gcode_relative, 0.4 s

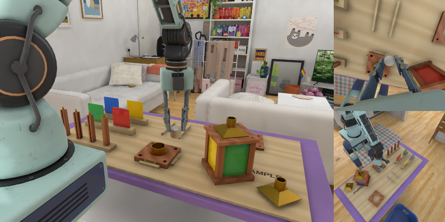R 487 -65 102, 1 0 -100, 51 -86 1, 37. Base. Camera -166 -337 406, 85 40 -34, 42 -91 0

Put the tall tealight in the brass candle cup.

G91 G1 X-54.4 Y28.0 Z-1.2 A-0.2 B-0.2 C12.6 S34.7
